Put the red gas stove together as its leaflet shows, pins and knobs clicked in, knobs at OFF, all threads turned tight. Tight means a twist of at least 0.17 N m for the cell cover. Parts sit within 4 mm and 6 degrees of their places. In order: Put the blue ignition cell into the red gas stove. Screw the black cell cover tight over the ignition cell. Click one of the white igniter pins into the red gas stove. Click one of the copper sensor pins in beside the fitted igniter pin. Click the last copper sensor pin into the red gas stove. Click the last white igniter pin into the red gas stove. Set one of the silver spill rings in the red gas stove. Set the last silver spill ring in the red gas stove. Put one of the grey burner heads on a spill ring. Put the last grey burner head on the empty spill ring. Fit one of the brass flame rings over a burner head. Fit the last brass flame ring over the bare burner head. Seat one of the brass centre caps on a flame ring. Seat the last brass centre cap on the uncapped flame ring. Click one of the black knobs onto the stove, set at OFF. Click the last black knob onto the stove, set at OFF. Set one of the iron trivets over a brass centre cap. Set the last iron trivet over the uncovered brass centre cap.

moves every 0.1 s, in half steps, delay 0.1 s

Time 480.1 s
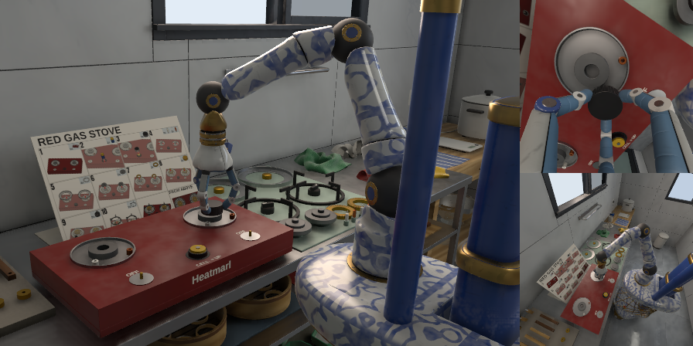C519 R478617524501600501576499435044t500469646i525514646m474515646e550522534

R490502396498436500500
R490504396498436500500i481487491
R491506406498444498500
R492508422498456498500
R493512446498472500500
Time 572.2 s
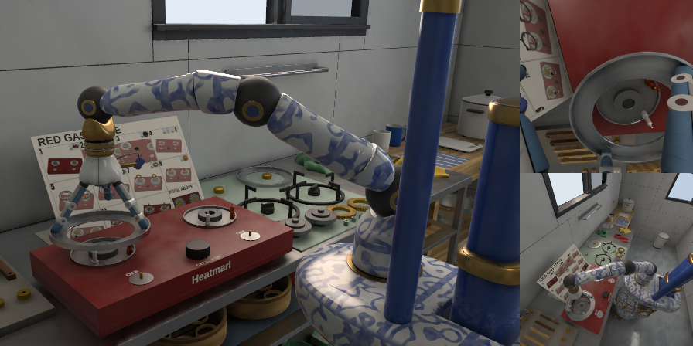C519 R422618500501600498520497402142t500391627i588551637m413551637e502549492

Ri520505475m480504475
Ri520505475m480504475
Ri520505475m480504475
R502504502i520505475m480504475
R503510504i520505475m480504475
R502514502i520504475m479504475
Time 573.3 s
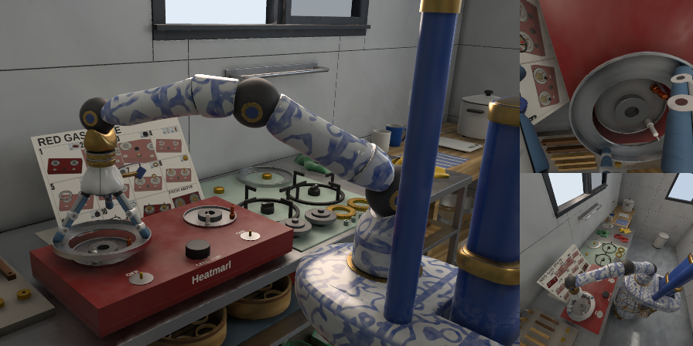C519 R423625501501600497520497402142t500391627i587551637m413551637e502550492

R500522500i520504475m479504475
R500518500i520504475m479504475
R500512502i520504475m479504475e499504492
R500506502i520504475m479504475
Ri520504475m479504475
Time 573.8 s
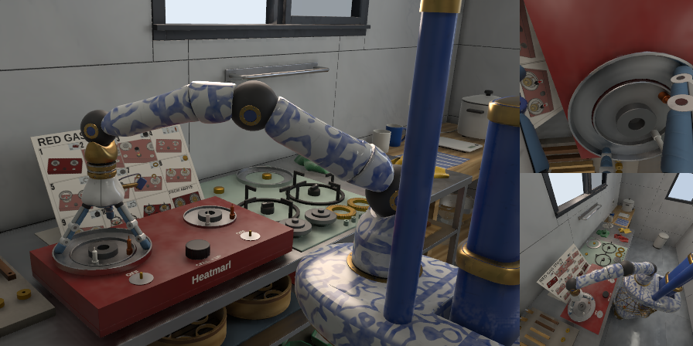C519 R423630501501600497520497402142t500391627i588551637m413551637e501552491

Ri520504475m479504475
Ri520504475m479504475
Ri520504475m479504475
Rt500503502i512502485m487502485
Rt500509507i502499495m498499495
R500498500t500503502i504501495m496502495
Rt500515509i483490508m517490508
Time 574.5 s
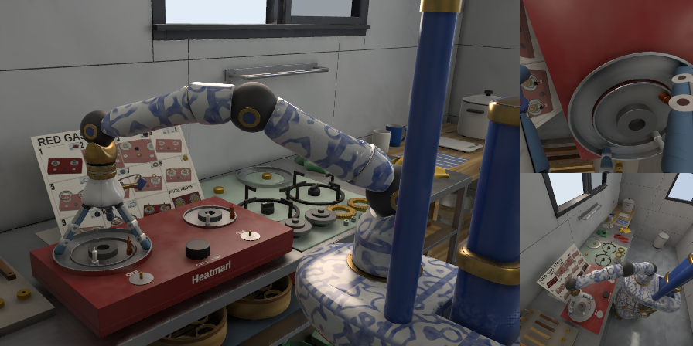C519 R423630500502600497520497402142t500397632i588550635m412550636e501552491

R500498500t500534514i454474515m546474515
R500496500t500550515i432461510m567461510
R500500502t500494499i506504496m493504495
R500510502t500476492i519513489m480515488
R498510500t500468489i530522483m470523482
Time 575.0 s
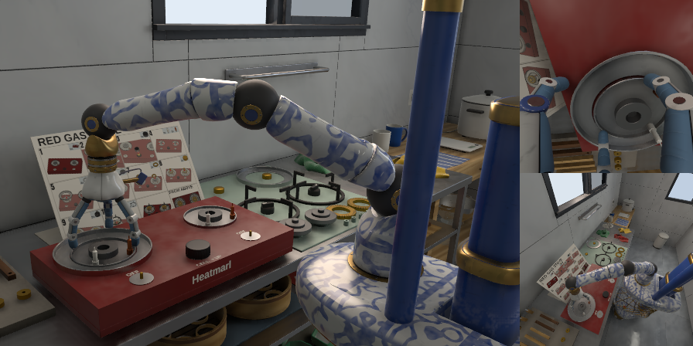C519 R423628501502600496520495402142t500413642i573541644m427540644e501551492

R500486498t500489494i517512488m482513487
R502468502i503502497m496503497
R508464509i497498502m503499502
R520462521500502500500
R542468541500514500500
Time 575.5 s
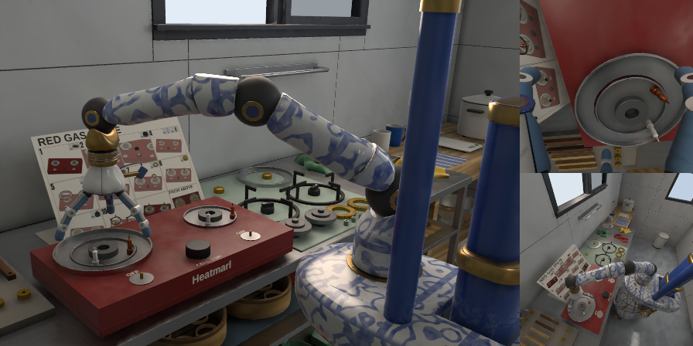C519 R425621503501600497519497402142t500401636i586550635m414550635e504547492

R559480561500528500500i499499501
R568490573500544500500
R571496579500556498500
R571502579500562498500e534464508
R569504579502562498500
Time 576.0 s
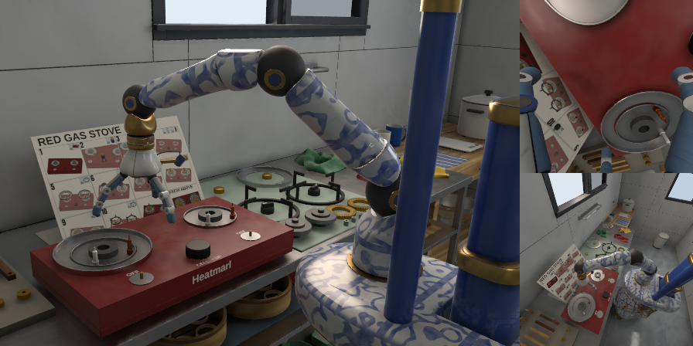C519 R442619522499600496477496403142t500402636i585549636m415549636e515533496

R565504580502560498500
R566506584500562498500
R564506584500560498500
R562506585502560498500
R560506587502562498500e503500518
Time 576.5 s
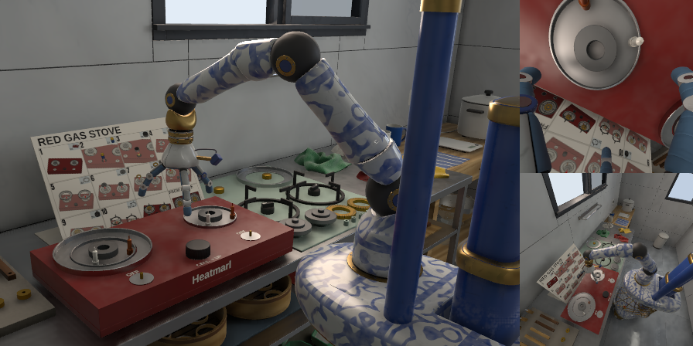C519 R460621544498600497427497432142t500402636i585549636m415549636e521528501

R558506587500562498500e497504519
R554506588500560498500
R553506590502560498500
R549506593502560498500
R545506594500560498500
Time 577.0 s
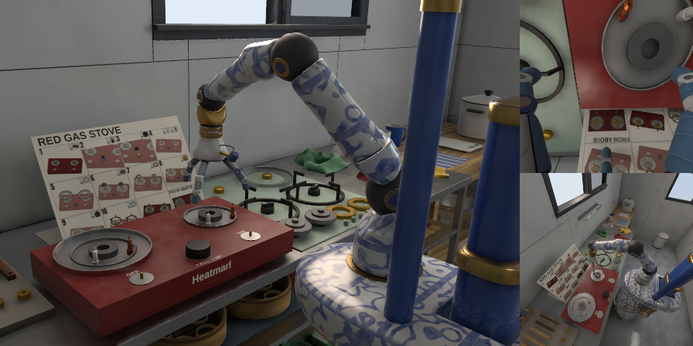C519 R474622569499600498401498484142t500402636i585549636m415549636e520530509

R541506594500560498500e479532544
R539506597502560498500e478538547
R536508597502560498500e481540554
R532508598502560498500e483546564
R526508601502560498500e488554569
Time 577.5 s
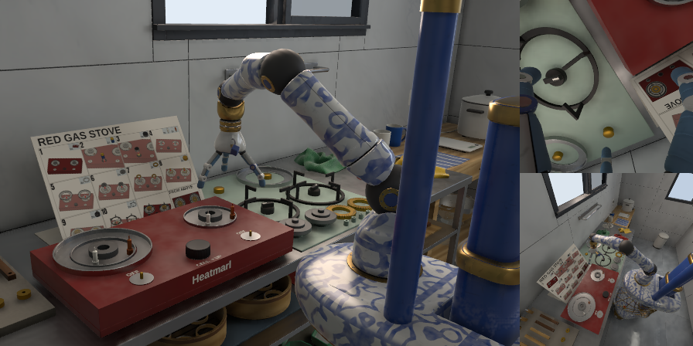C519 R483624592500600498406501535142t500402636i585549636m415549636e515538521

R520506602502560500500e493560576
R514506603502560500500
R508506602502560500500
R504506589502562500500
R500506571502560500500
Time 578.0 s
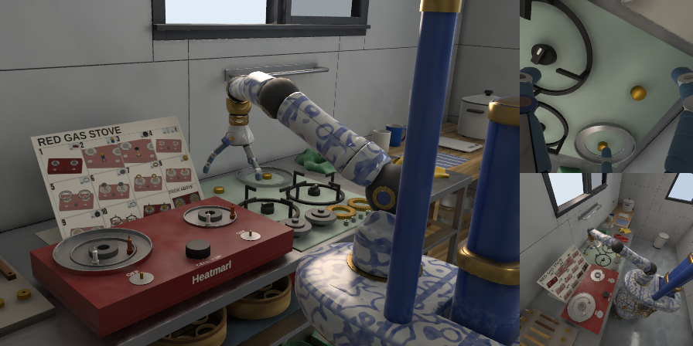C519 R488626622502600498446503584142t500402636i585549636m415549636e517560548

R497504549502548500500
R496502533502536500500
R497500515502520502500
R499500504500506502500
hold
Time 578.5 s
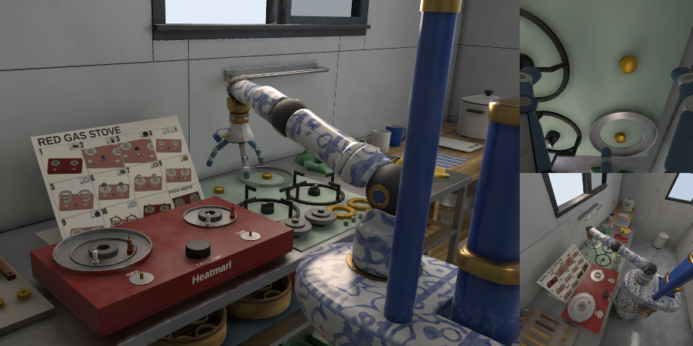C519 R487627630503600498472502596142t500402636i585549636m415549636e523571559

hold
B500499500
B500493500
B500480500
B500467500
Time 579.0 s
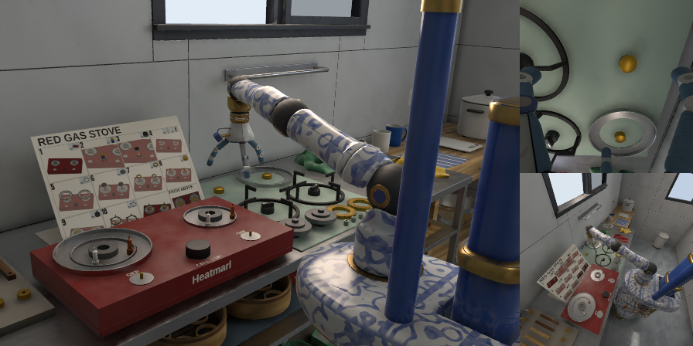C519 R489627632502600498472502596142t500402636i585549636m415549636e525571561

B500457500
B501452500
B501451500
B500455500
B500463500
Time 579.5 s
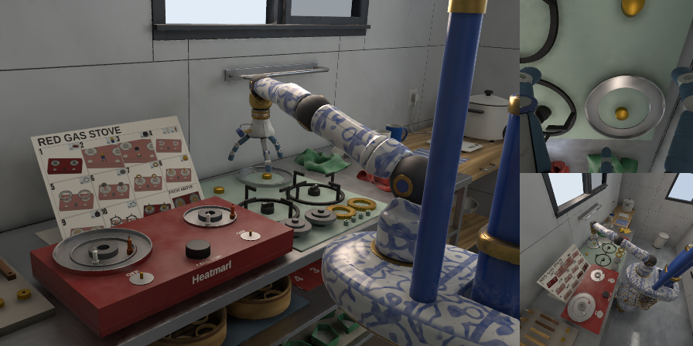C519 R507627651502600498472502596142t500402636i585549636m415549636e542571580

B500474500
B500488500
hold
hold
hold
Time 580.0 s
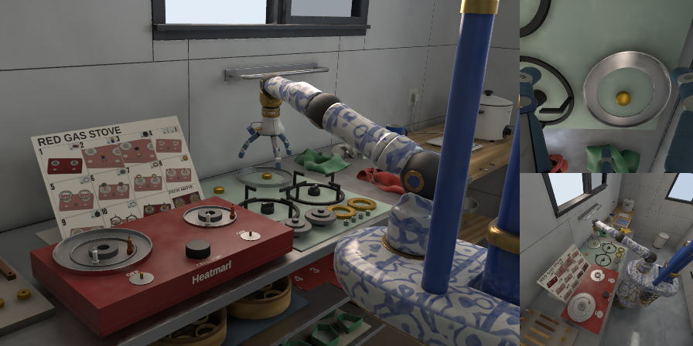C519 R511627655502600498472502596142t500402636i585549636m415549636e547571584

hold
hold
R500510500
R500524500
R498534500502500500500
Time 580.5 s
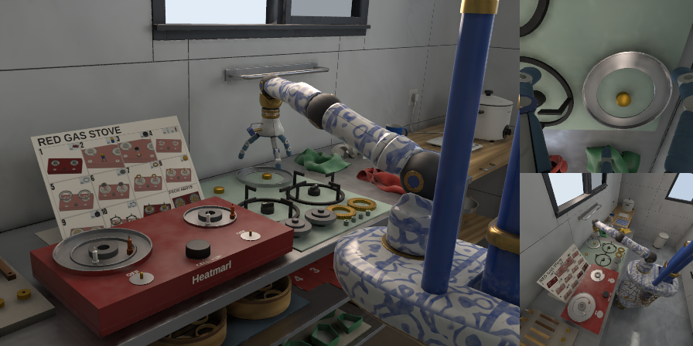C519 R511629656502600498472502596142t500402636i585549636m415549636e546571584

R500538500
R502536500
R500532500
R500522500
R500514500
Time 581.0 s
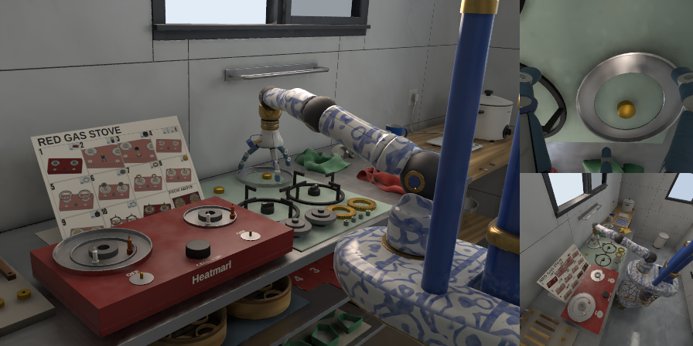C519 R511638656502600499472502596142t500402636i585549636m415549636e544573582

hold
hold
hold
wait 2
R504510499498500502500
R506522499499500504500
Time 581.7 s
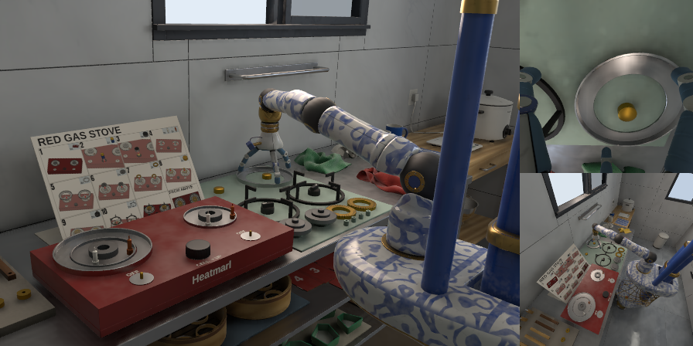C519 R511639656502600499472502596142t500402636i585549636m415549636e544573582

R504528499
R500526500
R500520500
R500512500
R500506500
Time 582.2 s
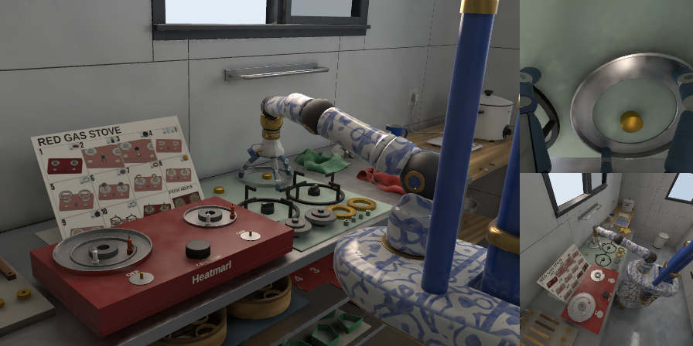C519 R512645656500600498472502596142t500402636i585549636m415549636e543574582

hold
hold
Rt500497497i503502498m497502498
Rt500491492i510506493m490506493
Rt500490492i513508490m487507490
Rt500492494i510506492m491505493
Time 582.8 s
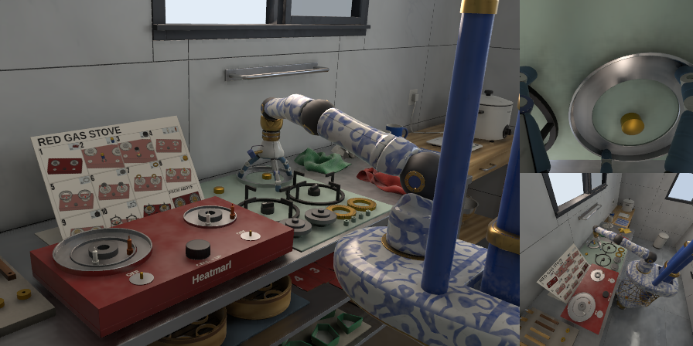C519 R512646656500600498471502596142t500394630i588553634m412553634e543574582

R500500500i511505491m490504492
Ri513503490m488503491
Ri514503488m487503489
R500500500i515503487m485503488
Ri516504485m484503486
